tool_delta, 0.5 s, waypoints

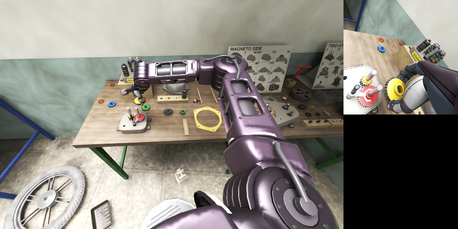R -157 396 443, 0 100 0, -54 1 84, 45, tips 14 10 105, 21 68 105, 5 68 105, -8 35 47, -18 35 43. Base. Head -29 49. Camera 561, 0 75 66, 100 0 0

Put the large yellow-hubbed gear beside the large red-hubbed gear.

R527500524499499500485t502529494i498486498m500485497r500500500l500500500 B500500500
